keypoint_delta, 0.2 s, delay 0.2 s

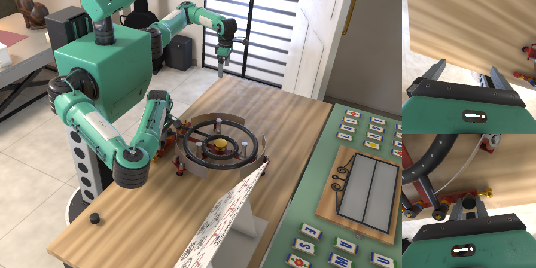R -133 949 1131, 1 100 -1, -46 -1 -89, 31. L 132 834 1555, 0 100 0, -31 0 -95, 110. Base. Camera 1006, 2 62 78, 100 -3 0

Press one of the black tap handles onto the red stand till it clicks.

R500507500496500492505500509 L500500500 B500500500
